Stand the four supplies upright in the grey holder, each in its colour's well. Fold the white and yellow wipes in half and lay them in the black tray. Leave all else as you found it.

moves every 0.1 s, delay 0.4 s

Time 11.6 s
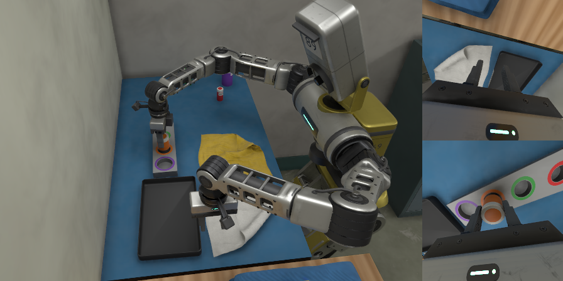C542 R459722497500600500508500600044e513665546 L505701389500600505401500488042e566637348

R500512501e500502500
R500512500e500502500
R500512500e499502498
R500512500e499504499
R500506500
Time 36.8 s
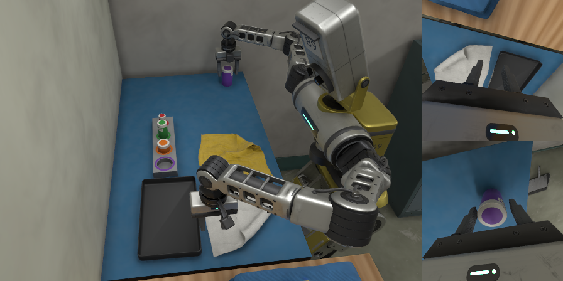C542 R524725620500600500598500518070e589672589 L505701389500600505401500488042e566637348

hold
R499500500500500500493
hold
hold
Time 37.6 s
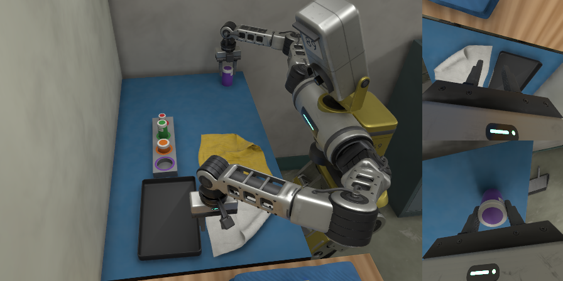C542 R524725620501600500598499518052e589672589 L505701389500600505401500488042e566636348

R492462482
R486476467
R481489457
R481496453
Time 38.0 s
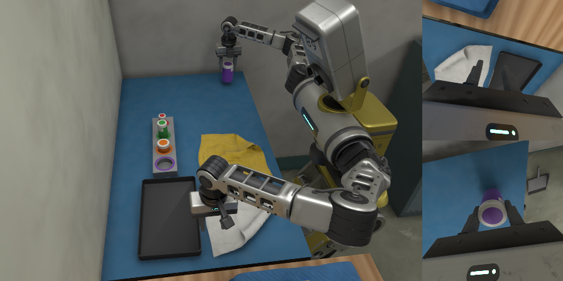C542 R524717619500600500598500518052e589672589 L505701389500600505401500488042e566636348

R480499453
R480500453
R480500453
R480500453
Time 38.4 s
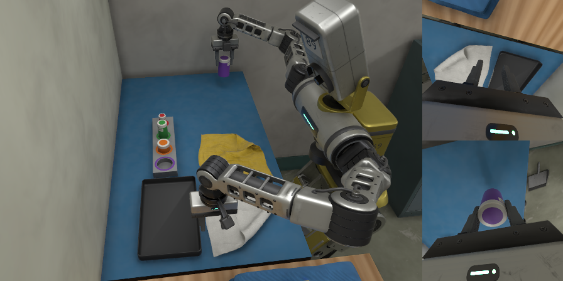C542 R518705606500600501598500518052e586671590 L505701389500600505401500488042e566636348

R480500453
R480500453
R480499453
R479499453
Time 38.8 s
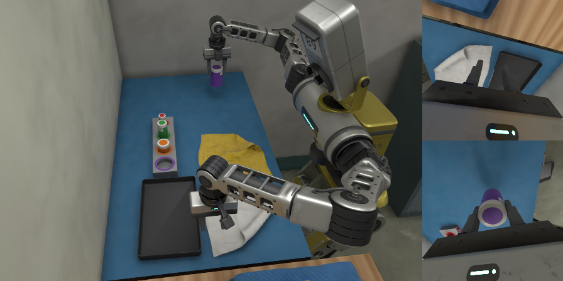C542 R509705585500600501598500518052e579669590 L505701389500600505401500488042e566636348

R479499453
R480499453
R480499454
R480500454e464493482
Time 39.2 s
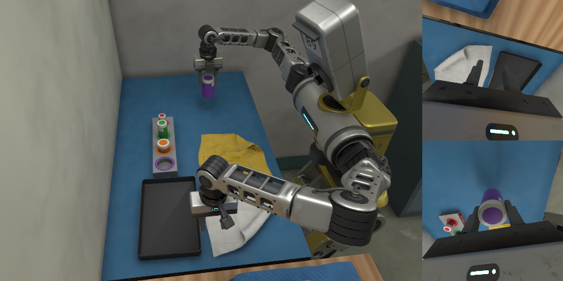C542 R500705564500600500598500518052e566667588 L505701389500600505401500488042e566636348

R480500453e462491478
R480499454e464492476
R480499453
R480499453
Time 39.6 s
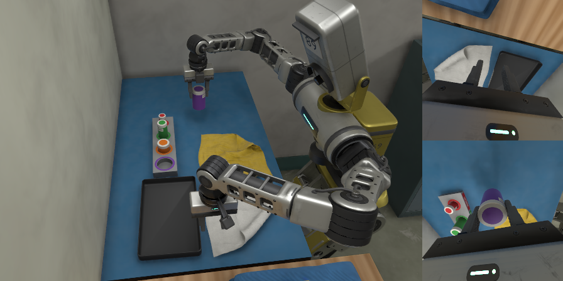C542 R491705544500600500598500518052e550665583 L505701389500600505401500488042e566636348

R481500453
R480500454
R480499454
R480499453
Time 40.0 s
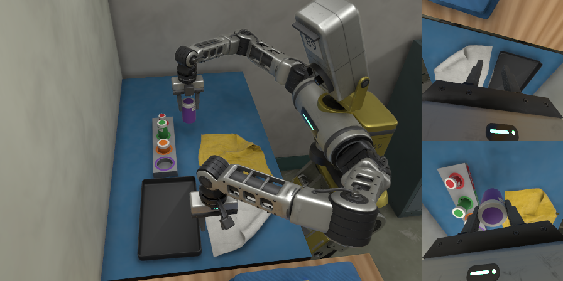C542 R482705523500600500598500518052e533661572 L505701389500600505401500488042e566637348

R480500454
R481501455
R483506461
R487514471
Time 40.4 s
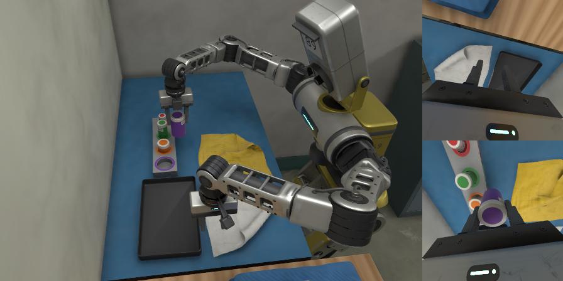C542 R473705502500600500598500518052e519660556 L505701389500600505401500488042e566636348

R493518484
R497519494
R499514500
R500508501
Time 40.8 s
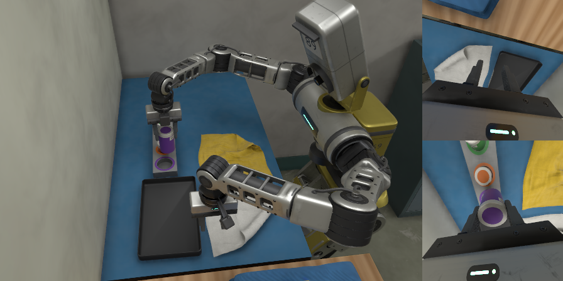C542 R465707482500600500598500518052e510660537 L505701389500600505401500488042e566636348

hold
R500500500
hold
hold
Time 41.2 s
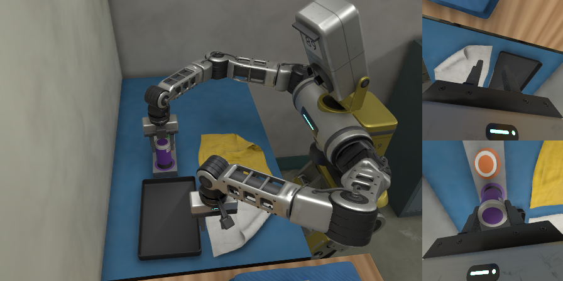C542 R462714478500600500598500518052e509663533 L505701389500600505401500488042e566636348

R501504500
R501509499
R500512500
R500512500
R500512500
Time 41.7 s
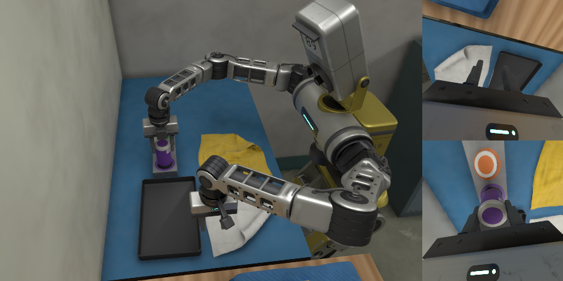C542 R462715478500600500598500518052e509664533 L505701389500600505401500488042e566636348

R500511500
R500507500
hold
hold
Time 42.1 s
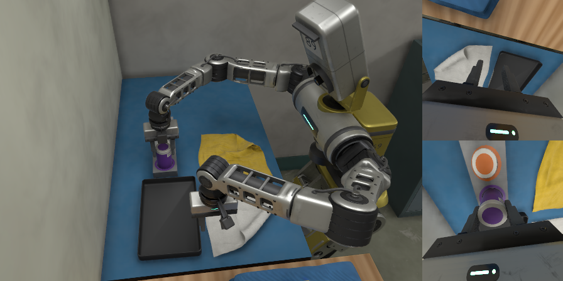C542 R463720478500600500598500518052e509666533 L505701389500600505401500488042e566636348

R500501500500500500514
hold
hold
hold
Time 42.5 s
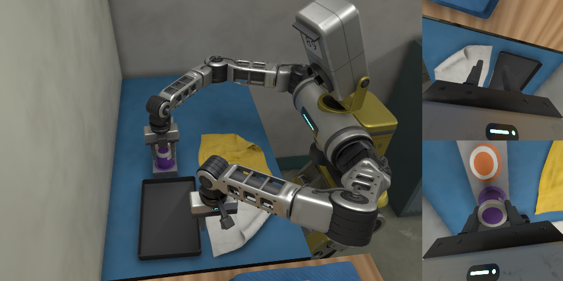C542 R462723478500600500598500518052e509667533 L505701389500600505401500488042e566636348

R500492500
R500479500e501486501
R501465499
R503454498 L501501500
